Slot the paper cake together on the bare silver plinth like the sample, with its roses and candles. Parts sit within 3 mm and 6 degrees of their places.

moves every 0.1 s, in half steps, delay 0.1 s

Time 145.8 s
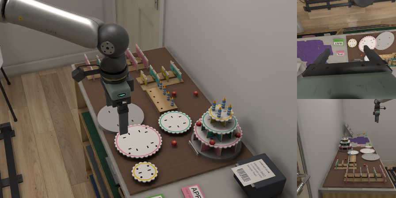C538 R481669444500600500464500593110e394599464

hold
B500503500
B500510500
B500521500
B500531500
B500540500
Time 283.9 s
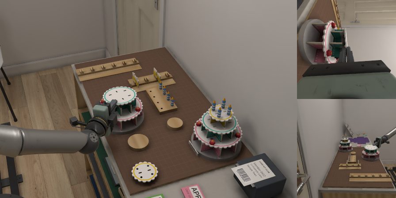C538 R473720524531508595495401510003e388669428

R498504498498506500500
R498504502498502500500
R499504506498496502500
R499506506500496502500
R500506502503500504500
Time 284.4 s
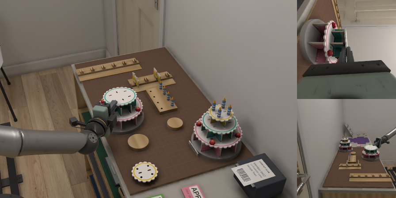C538 R472721524532507595496401509003e388670428

R501506496
R503504493500502502500
R503504491
R501504494500502502500
R500506500503502504500
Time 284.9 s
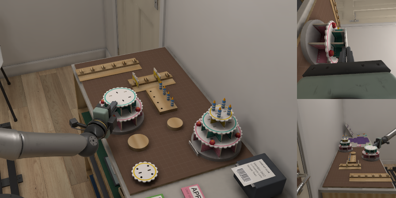C538 R473721523532505595498400506003e387672427

R499506504505500503500
R499508504505500503500
R500508502505500503500
hold
hold
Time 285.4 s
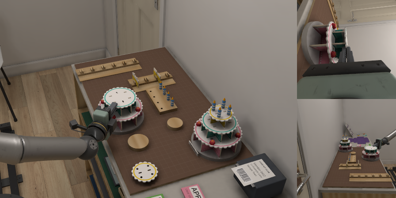C538 R472723524532501595500400501003e387675427

hold
R500500500500500500500
R500500502502500500510
hold
hold
R500498500
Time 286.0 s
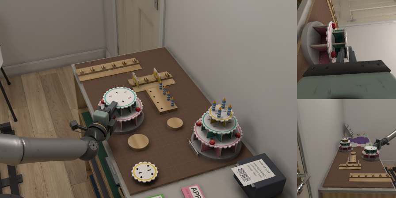C538 R473723524533500595500400500013e387676427

hold
hold
hold
R493500477
R485496454
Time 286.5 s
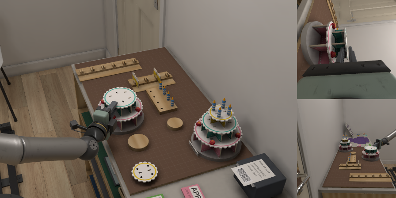C538 R472723522532500595500400500013e386675426

R487474451496498499500
R495450468488498498500
R512430512477496495500
R533424556469494493500
R545438588460494490500
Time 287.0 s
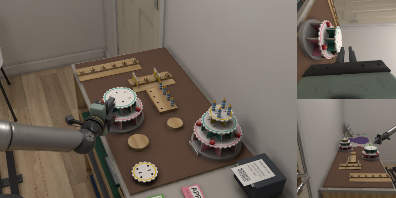C538 R474708521530514594496401516013e386655430

R549454600454494489540
R550472606450494489540
R552486607448494490540
R552494605446492488539
R552496604443492486500
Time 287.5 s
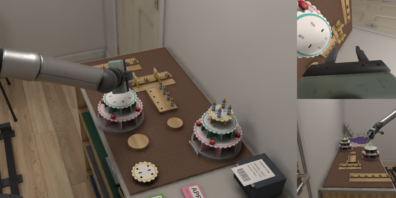C538 R487701549527554580483421559087e402627464

R554498603443492486500e533444669
R554502603443494486500e532474659
R553518597446494488500e533500651
R550530594450494489500e531518653
R550548590452494489500e527538658
